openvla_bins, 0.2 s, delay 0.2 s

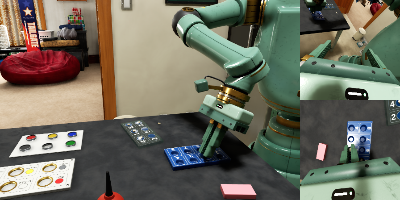R 132 118 514, -39 91 13, -44 -30 84, 7. L 537 -88 512, -71 27 66, 45 -55 71, 110. Camera 319, 0 -94 -34

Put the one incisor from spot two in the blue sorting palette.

128 129 129 128 128 127 42 128 128 128 128 128 128 255
